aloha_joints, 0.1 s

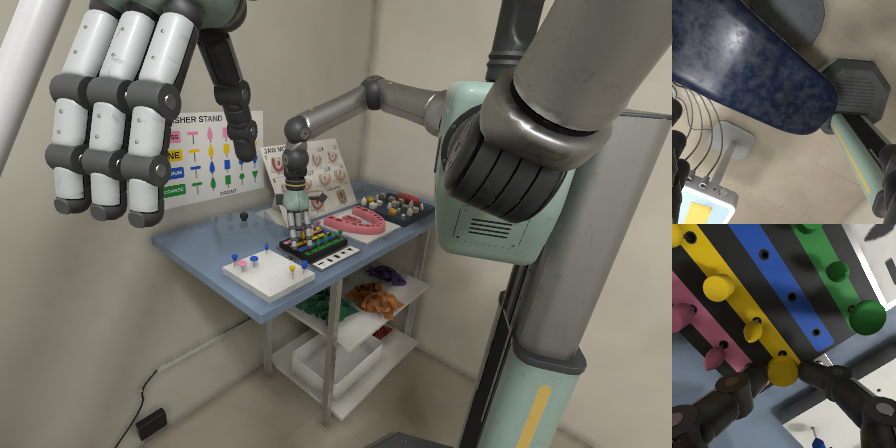R joints 102 45 -120 104 -66 7 23, 502 -255 62, -4 5 -100, -56 83 7, 18, tips 0 -20 145, 23 84 143, 0 17 147, -23 88 141. L joints 16 147 -3 112 -84 57 -165, 319 460 457, 0 0 -100, 0 -100 0, 126, tips 0 76 145, 23 -74 147, 0 -74 147, -23 -74 147. Torso joints 773. Base. Camera 164 676 520, 21 -90 -39, -97 -25 7
[0.286, 2.559, -0.045, 1.954, -1.457, 0.997, -2.874, 1.00, 0.000, 0.076, 0.145, 0.023, -0.074, 0.147, 0.000, -0.074, 0.147, -0.023, -0.074, 0.147, 1.787, 0.787, -2.096, 1.811, -1.155, 0.123, 0.406, 0.15, 0.000, -0.020, 0.145, 0.023, 0.084, 0.143, 0.000, 0.017, 0.147, -0.023, 0.088, 0.141, 0.773, 0.000, 0.000, 0.000]

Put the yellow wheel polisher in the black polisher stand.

[0.286, 2.559, -0.045, 1.955, -1.457, 0.997, -2.874, 1.00, 0.000, 0.076, 0.145, 0.023, -0.074, 0.147, 0.000, -0.074, 0.147, -0.023, -0.074, 0.147, 1.787, 0.787, -2.096, 1.811, -1.155, 0.124, 0.406, 0.16, 0.000, -0.020, 0.145, 0.023, 0.084, 0.143, 0.000, 0.017, 0.147, -0.023, 0.088, 0.141, 0.773, 0.000, 0.000, 0.000]
